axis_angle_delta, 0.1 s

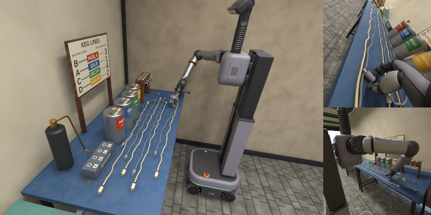R 433 -80 18, 6 1 -100, 55 84 4, 19, tips 12 24 104, 20 55 105, 5 56 105, -8 34 55. Base. Camera 310 1262 726, 14 -86 -48, -98 -19 5

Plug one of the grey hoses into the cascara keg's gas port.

position: 0.0 0.0 0.2; gripper: 2.0; thumb: 0.0 -0.1 0.0; index: 0.0 0.0 0.0; middle: 0.0 0.0 0.0; ring: 0.0 0.0 0.0
